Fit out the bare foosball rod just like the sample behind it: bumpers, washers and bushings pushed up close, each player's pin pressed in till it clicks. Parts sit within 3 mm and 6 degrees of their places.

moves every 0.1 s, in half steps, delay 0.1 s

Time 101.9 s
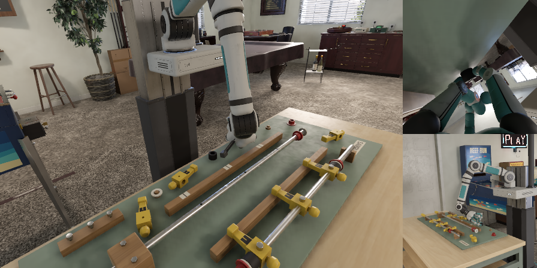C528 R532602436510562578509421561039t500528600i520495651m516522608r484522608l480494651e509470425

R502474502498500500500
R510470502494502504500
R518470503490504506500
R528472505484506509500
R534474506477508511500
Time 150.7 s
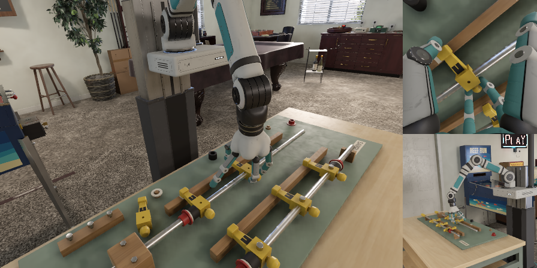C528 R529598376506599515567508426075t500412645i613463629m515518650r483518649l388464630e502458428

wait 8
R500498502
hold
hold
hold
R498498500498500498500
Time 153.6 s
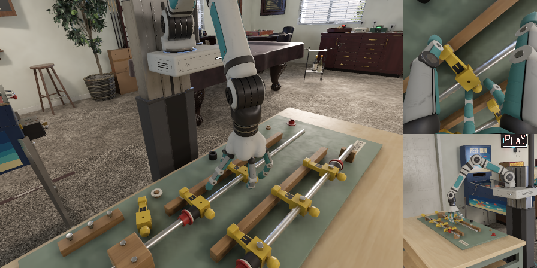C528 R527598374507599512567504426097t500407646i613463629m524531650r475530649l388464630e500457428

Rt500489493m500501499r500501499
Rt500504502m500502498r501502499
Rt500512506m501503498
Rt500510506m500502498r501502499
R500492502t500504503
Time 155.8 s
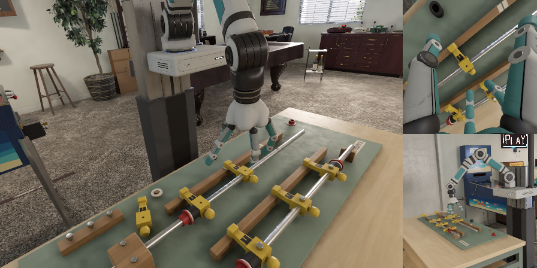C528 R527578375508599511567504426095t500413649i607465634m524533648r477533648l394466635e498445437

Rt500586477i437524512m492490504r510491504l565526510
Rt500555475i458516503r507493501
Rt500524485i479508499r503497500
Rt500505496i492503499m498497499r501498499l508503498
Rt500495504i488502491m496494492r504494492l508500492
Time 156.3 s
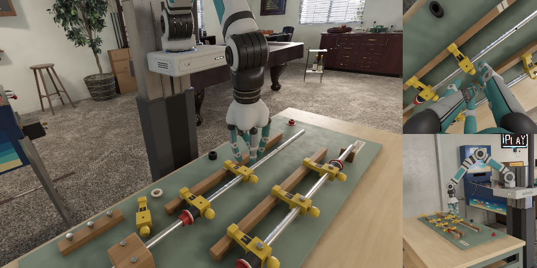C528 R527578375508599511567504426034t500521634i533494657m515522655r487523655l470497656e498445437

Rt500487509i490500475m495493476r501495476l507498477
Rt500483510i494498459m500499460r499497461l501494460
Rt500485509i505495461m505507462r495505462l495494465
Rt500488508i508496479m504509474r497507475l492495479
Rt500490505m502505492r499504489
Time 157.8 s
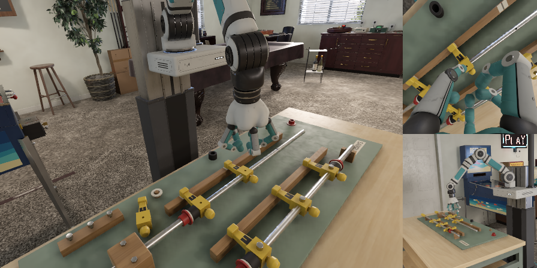C528 R527578375508599511567504426027t500472654i526492609m511515613r489514613l474492608e498445437

Rt500479500m500500504r499501504
Rt500479499m500501504r499501504
Rt500480498m501501504r499501504
Rt500479496m501501504r499501504
Rt500481495m501501504r499501504
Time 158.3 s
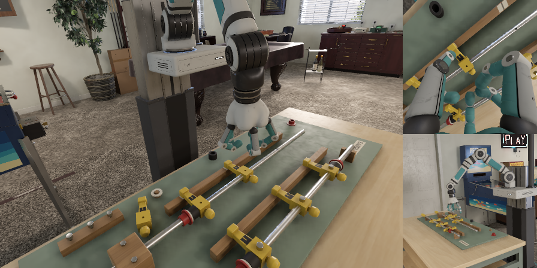C528 R527578375508599511567504426050t500439655i526492609m511515620r489516620l474492608e498445437

R494500500t500481494m501501504r499501504
R484502495500502500500t500481493m501502504r499501504
R469504487500506500500t500487495m501502504r499501504
R453506480498508502500m501502504r499502504
R437510471496512504500m501502504r499502504
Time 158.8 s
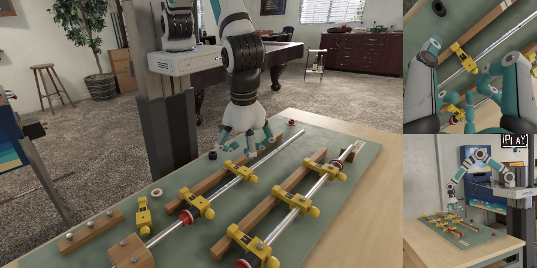C528 R524578373508599511565504424073t500409646i526492609m513518626r487517626l474492608e496445436

R422514464496514504500t500498499m502502504r499502504
R410516460496516504500t500496499m502502504r498502504
R404516456496518504500t500496499m502502504r498502504
R402516455496518504500m502502504r498502504
R402518455496518506500m502502504r498502504
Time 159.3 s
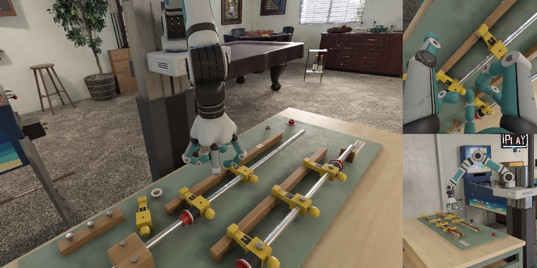C528 R503582363506600507554503416082t500404645i526492609m515521632r485520632l474492608e487449430

R402518455496520506500m502502504r498502504
R404520456494520506500m502503504r498503504
R406522458494518506500m502503503r498503503
R410524460496516504500m502503503r498503503
R420524464496516504500m502503503r498503503
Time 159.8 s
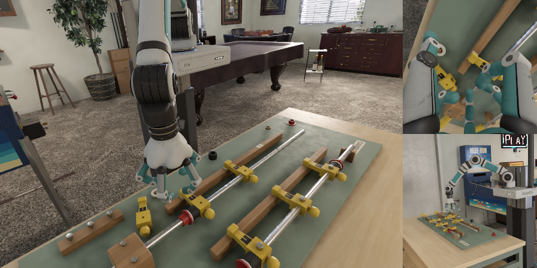C528 R477588350503600503539502408089t500403644i526492609m518524639r482524638l474492608e475457424

R433522471496514504500m502503503r498503503
R451516478496510504500m502503503r498503503
R467510486m502503503r498503503
R480506493498502502500m502503503r498503503
Rm502503503r498503503
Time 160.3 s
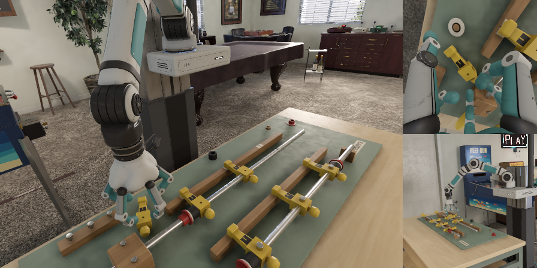C528 R460594342501600500529500404096t500403644i526492609m521529643r479529643l474492608e467466420

Rm502503503r498503503
hold
hold
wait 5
R502496504
hold
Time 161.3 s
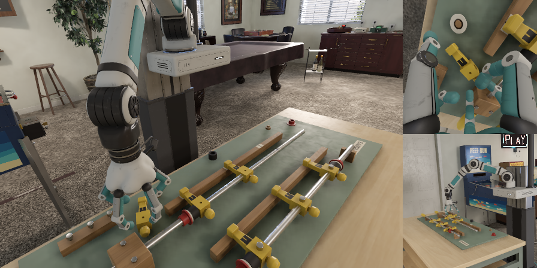C528 R459594342500600500529500404103t500403644i526492609m524533647r476533647l474492608e467466420

hold
hold
R500504502
R500510502
R500520504
R500526504
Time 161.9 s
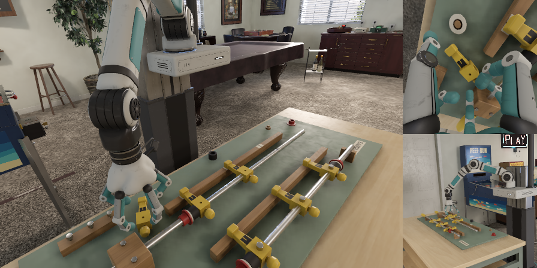C528 R460596342500600500529500404103t500403644i526492609m524533647r476533647l474492608e467467419

R500526502
R500520500
R500516502
R500510504
hold
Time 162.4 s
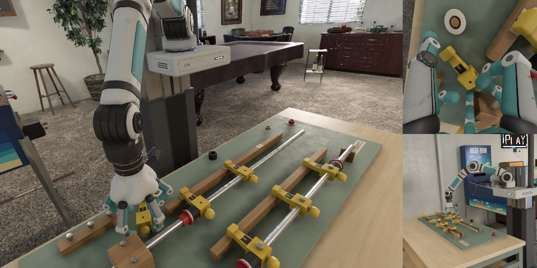C528 R459602342500600500529500404103t500403644i526492609m524533647r476533647l474492608e467471418

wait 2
Rt500505500m496495502r504495502
hold
Rt500507501
Rt500510502m496495501r504495501
Rm496495501r504495501
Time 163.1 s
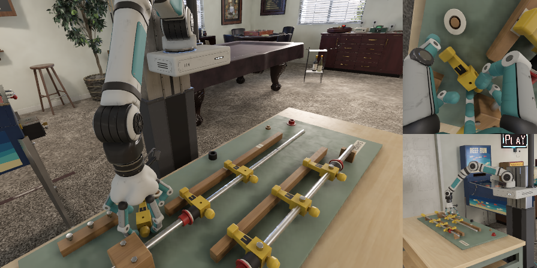C528 R459603342500600500529500404092t500409645i526492609m521529649r479529649l474492608e467472417

Rm496494500r504494501
Rt500502500m495493499r505493499
Rm494492498r506492498
Rt500498499m493492498r507491497
Rt500497499m492492497
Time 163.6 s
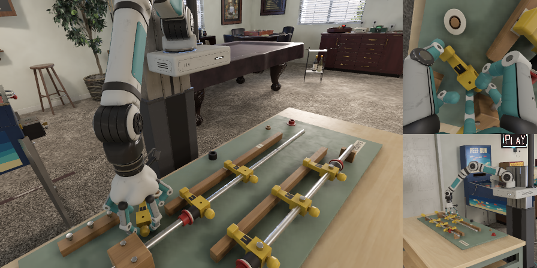C528 R459603342500600500529500404077t500416646i526492609m517522650r483522650l474492608e467472417

Rt500496500m493495498r507495498
Rm493497498r507497498
Rt500501502m494499498r507499498
Rt500505503
hold
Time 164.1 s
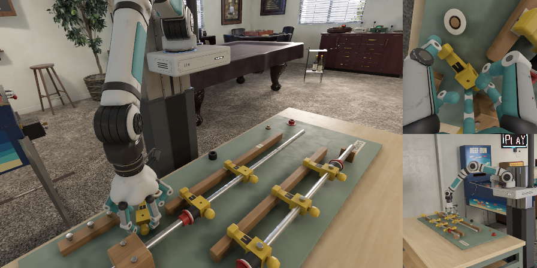C528 R459603342500600500529500404076t500410646i526492609m516518650r483518650l474492608e467472417

R500496502
R502494502t500505499
R502488502t500500496
R502478504t500497495m493497498r506497498
R504470506t500500496
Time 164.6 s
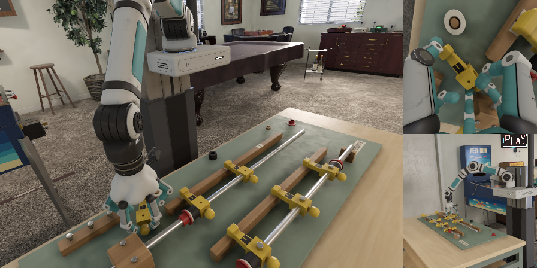C528 R460602342500600500529500404076t500413645i526492609m517520650r484519650l474492608e467471418

R510464508t500503500r507497498
R521460517500498500500t500505503m494498498r507498498
R537458528502496500500
R554460541502494500500
R570466551502494500500
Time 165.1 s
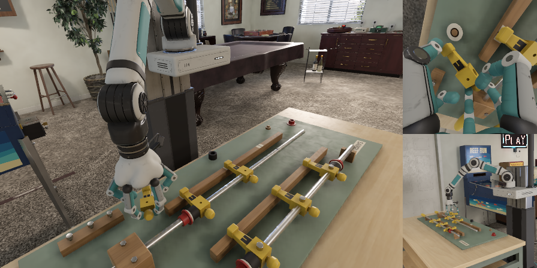C528 R464593345500600500530500405073t500415645i526492609m516518649r484518649l474492608e470462421

R581472560500494500500
R587478564500492500500
R589484566502492500500
R591488566502492500500
R591492566502490500500
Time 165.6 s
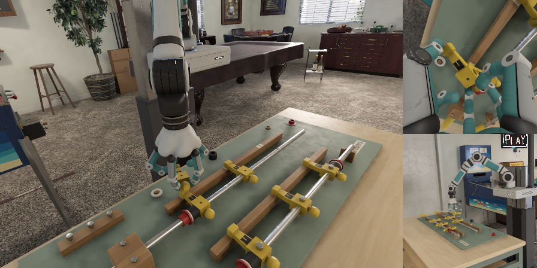C528 R485586360499600500536501407072t500416645i526492609m516518649r484518649l474492608e481449429

R591496566502490500500
R591498566502492500500
R591500566502492500500
R591500566502492500500
R591500566502492498500
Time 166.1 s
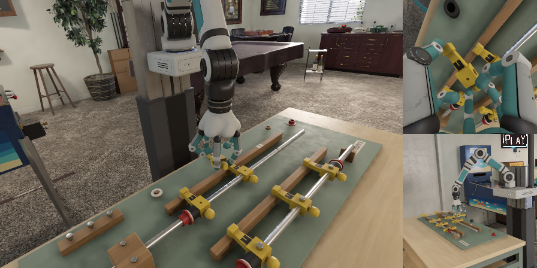C528 R510586378498600502543502410072t500416645i526492609m516518649r484518649l474492608e494443437

R591498566502490498500
R589500566502490500500
R591500566502492500500
R591500566502492500500
R591498566502492498500
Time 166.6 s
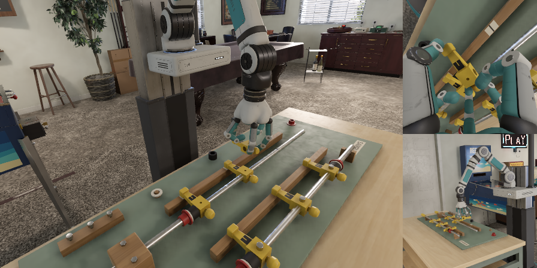C528 R535586396497600503550504414072t500416645i526492609m516518649r484518649l474492608e507441445

R589498566502492498500
R589500564502492500500
R591500564502490500500
R591500566502490498500
R589500566502492498500
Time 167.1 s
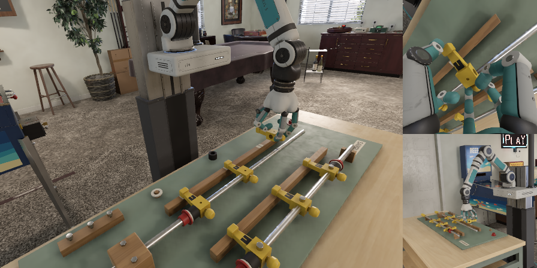C528 R560587413496600503557505418072t500416645i526492609m516518649r484518649l474492608e520441454

R587502564502492500500
R587506562502492500500
R585514562502492498500
R579522560502492498500
R568528549500492498500
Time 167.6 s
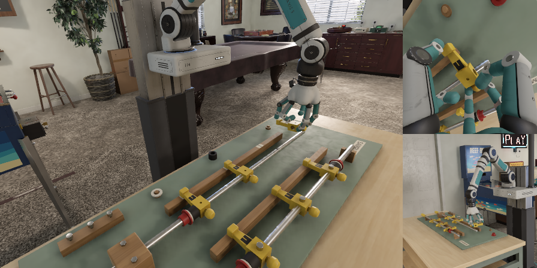C528 R584589430496600504563506423072t500416645i526492609m516518649r484518649l474492608e533446463

R552530538500494498500
R535528526
R521524515502498500500
R510516506
R500508500
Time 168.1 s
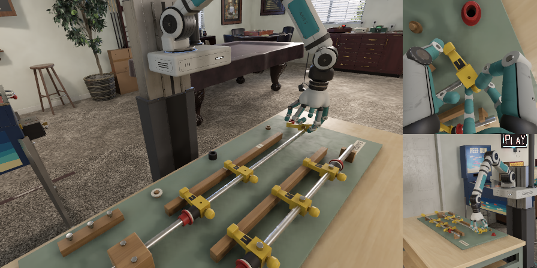C528 R597596440495600505567506426071t500416645i526492609m516518649r484517649l474492608e542455466

R496502500500500498500
hold
hold
hold
hold
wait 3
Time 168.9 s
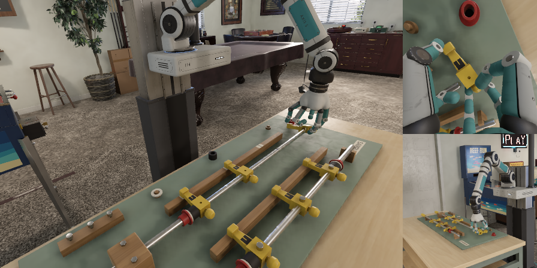C528 R598598440496600505567506426071t500416645i526492609m516518649r484517649l474492608e543456466

R496498498
R494498498
R494498498
hold
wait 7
R498498500502500498500
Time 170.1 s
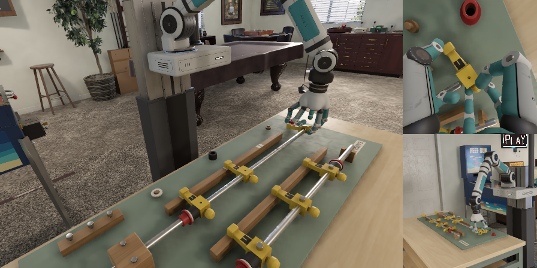C528 R597598440496600505567506426071t500416645i526492609m516518649r484517649l474492608e542456466

R498498496510498498500
R498498494520498497500
R498498490530498495500
R496500490534498496500
R496500490534498496500
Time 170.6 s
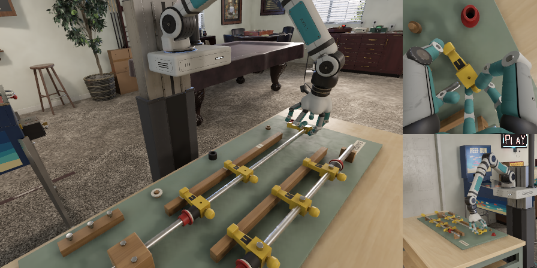C528 R597598438498598521568517429071t500416645i526492609m516518649r484517649l474492608e542458461

R496500490528498495500
R494498490516500497500
R490498492508500498500
R488498495
R488498493
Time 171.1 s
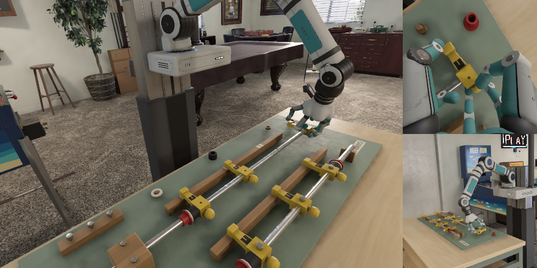C528 R596598437500592538569527433071t500416645i526492609m516518649r484517649l474492608e540465453

R490498492
R488498491
R488498493
R490498494
R492498496
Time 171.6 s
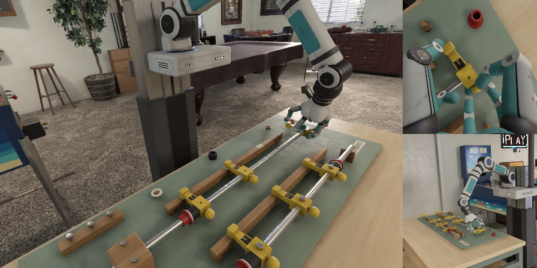C528 R594598435500592538569527433071t500416645i526492609m516518649r484517649l474492608e539464452

R494498498
hold
hold
R490498494
R481498485
R467496472
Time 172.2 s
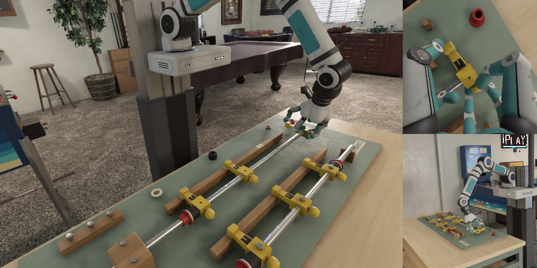C528 R593598434500593538569527433071t500416645i526492609m516518649r484517649l474492608e539464451

R456496462
R444498451
R437498443
R433498441
R433498441
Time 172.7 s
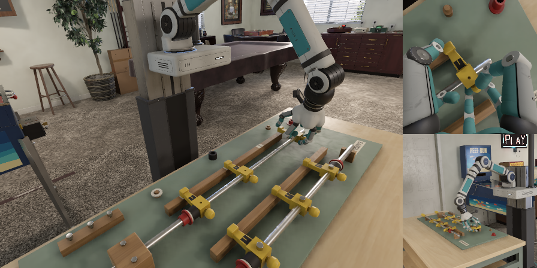C528 R581598423500592538569527433071t500416645i526492609m516518649r485517649l474492608e532463445

R433498443
R435498443
R440498449
R448498456498500502500
R463498468
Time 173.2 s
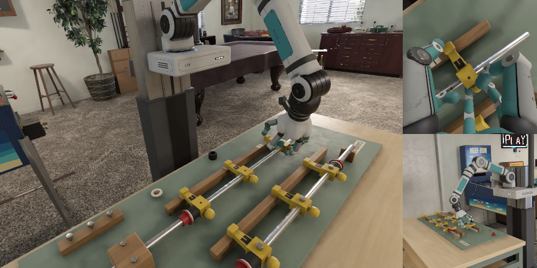C528 R564598407500592538569527433071t500416645i526492609m516518649r484517649l474492608e523463437

R477498481
R488498491
R494498498
hold
hold
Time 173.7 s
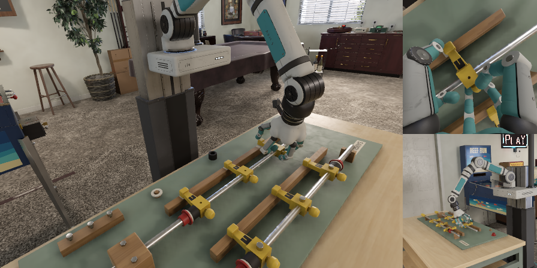C528 R559598402500593538569527433071t500416645i526492609m516518649r485517649l474492608e520463435

hold
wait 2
R498498500500500498500
R498498500500500496500
R496498498498500494500
R494498498498500494500
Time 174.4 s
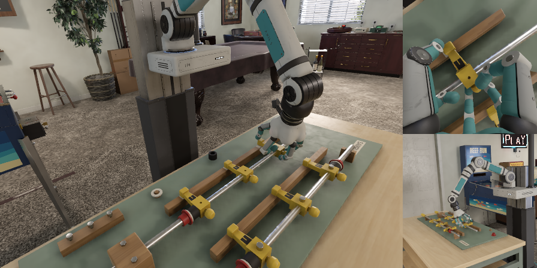C528 R559598402501593538570526433071t500416645i526492609m516518649r484517649l474492608e520463434

R494498498498500494500
hold
R496500500500498498500
hold
hold
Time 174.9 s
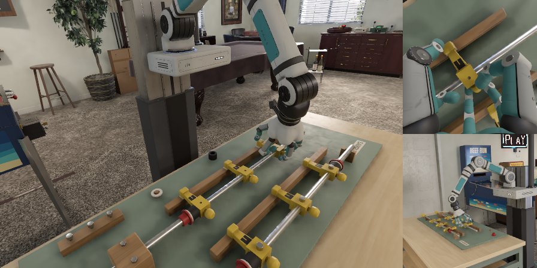C528 R558598402504593537571523434071t500416645i526492609m516518649r485517649l474492608e519462434

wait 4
R500500502
hold
hold
hold
Rt500501502m504505499r496505499
Rt500506504
Rt500507504
Rt500498501m504507500r495507500
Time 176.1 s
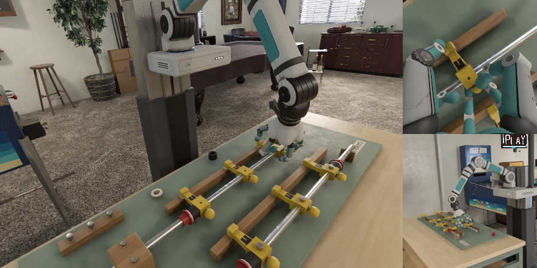C528 R558598402504593537571523434076t500418648i526492609m519521648r482520648l474492608e519462434

Rt500493499m506509501r494509502
Rt500488496m505507502r495507502
Rt500484493
Rt500489496m501502500r499502500
Rt500496499m499502498r500503498
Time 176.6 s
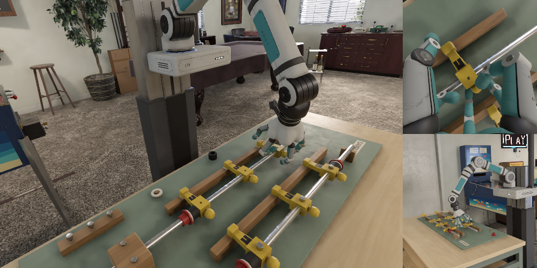C528 R558598402504593537571523434099t500404643i526492609m525530650r476529650l474492608e519463434

Rt500500501m500503498r500504498
Rt500502501m499503498
Rt500501501m500502499r500502499
Rr500501499
R498492500
R498484502
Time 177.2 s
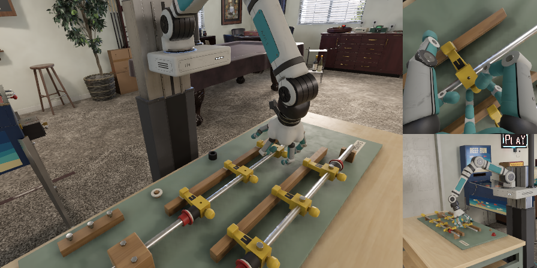C528 R558598402504593537571523434103t500402644i526492609m524533647r476532647l474492608e519462434

R498474502
R498464502
R498450500
R498440500
R498438500
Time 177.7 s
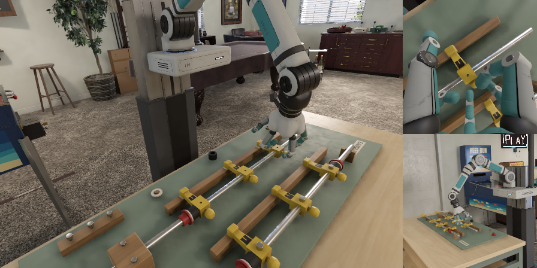C528 R558591402504593537571523434103t500402644i526492609m524533647r476533647l474492608e517457437

R498444502
R498456500
R498470500
R498486500
hold
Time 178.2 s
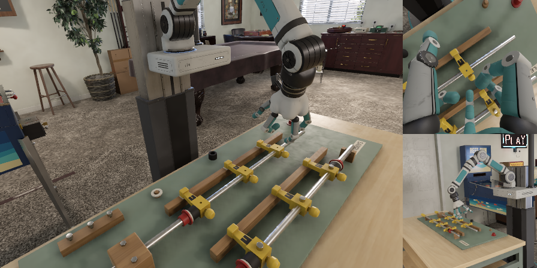C528 R558578402504593537571523434103t500402644i526492609m524533647r476533647l474492608e514449441

R498498502
hold
Ri500500501l500500501
Rt500502501i506498513m504506502r496506502l494498513
Rt500504501i531490533m513519504r487519504l469490533
Rt500505502i565479530m523532502r479530502l435479531
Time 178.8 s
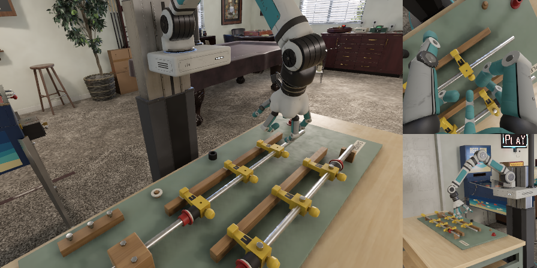C528 R558578402504593537571523434107t500404645i528491617m526536648r474536648l472491616e514449441

Rt500504501i573476511m523532498r478530498l427476511
Ri554482492m517523496r483524496l446482492
Ri526491487m509512496l474491487
Ri511496491
Ri507498494l494498495
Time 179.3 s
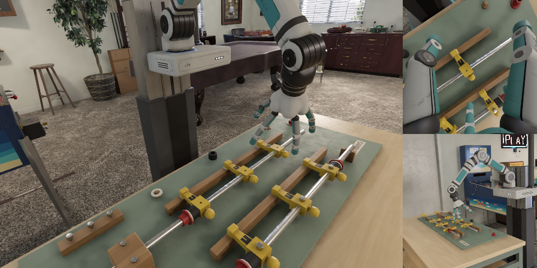C528 R558578402504593537571523434158t500409646i607465634m552572647r448572647l393465634e514449441

Rt500507501m499499500r501499500l495498496
R488498495t500512501m497496500r503496500
R476500491498500500500t500513501m495493500r505493500
R461502482496502500500t500510499m494492499r506492499
R445502475494502500500t500506499m494492499r506492499
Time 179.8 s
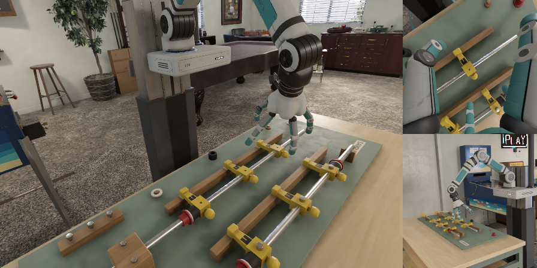C528 R555578401504593536571523433147t500421647i612464629m549567647r452567647l387463629e513449440

R425504467494500500500t500505499m494492499r505492499
R412506462492500502500t500504500m494492500r506492500
R404508458492502502500t500505500m494491500r506491500
R402506455492502502500t500506500m493491500r507491500
R400508455490500502500t500507500m493490500r507491500
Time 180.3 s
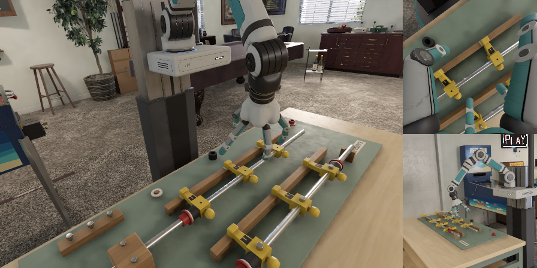C528 R534580390505595530570519431120t500430646i612464629m539554646r461554647l387463629e504447437

R400508455490500504500t500507500m493490500r507491500
R400506455490500504500t500507500m493490500r507490500
R402506455490502502500t500508500m493491500r507490500
R400508455490502502500t500508500m493491500r507490500
R400508457490500504500t500508500m493491500r507490500
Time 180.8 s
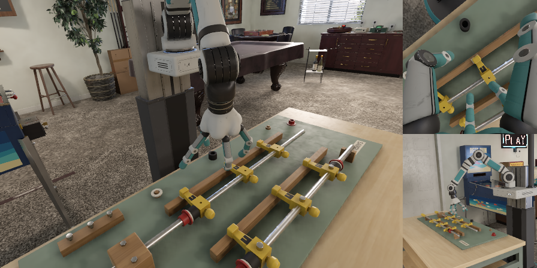C528 R507582377504598522569513429089t500441646i612464629m529540646r471540647l387463629e491447433

R402508455490500504500t500509500m493490500r507490500
R402508455492502502500t500510500m493490500r507490500
R400508457492502502500t500511500m493491500r507491500
R402508457490500504500t500511500m493491500r507491500
R402510457490500504500t500511500m493490500r507490500
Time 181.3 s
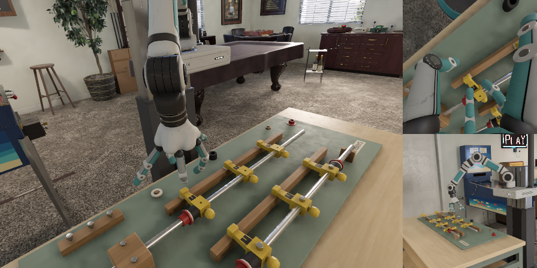C528 R481585365503599514568509428056t500456647i612464629m519526647r481526647l387463629e478450429

R402510455490502502500t500511500m493490500r507490500
R402510455490502502500t500511500m497496500r503495500
R404512458490502504500t500511500m497496500r503496500
R406516460490500504500t500511500
R412516462492500502500t500501499m498497499r502497499
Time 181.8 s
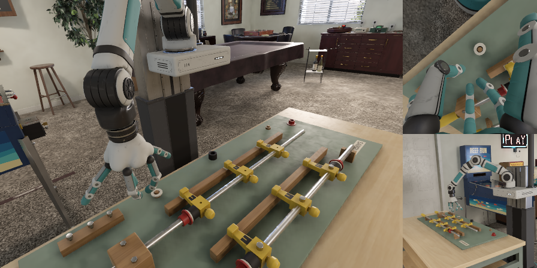C528 R455588352501600506568504426029t500474647i612464629m512517647r488517647l387463629e466457425

R425514469492502502500t500504497i498501502m496495497r503495497l503501503
R441512475t500503500i501500500m500499500r500500499l500501500
R459510482494500502500t500503501l499500500
R472506489m502502501
R486502495m500500499r500499500
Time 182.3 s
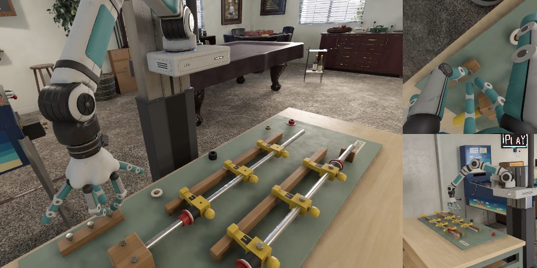C528 R438593344501600501567500426022t500479646i613464629m511514646r489515646l388464630e457466422

Rt500505497i497501503m497496497r503496498l503501503
Rt500501500i500499500m500501500r499501500l500500501
Rt500503499i499500501m499498500r501499500l501500501
Rt500505498i497501502m497497498r502497498l503501503
Rt500509495i493502506m495494496r505494496l507502506
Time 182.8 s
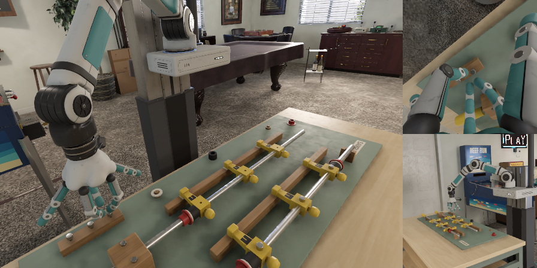C528 R437593344500600500567500426018t500482645i612463630m510513645r490514646l388464630e456467421

Rt500498502i502500498m502503502r498502502l498499498
Rm504505503r497505503
hold
Ri502499498
Rl499500499
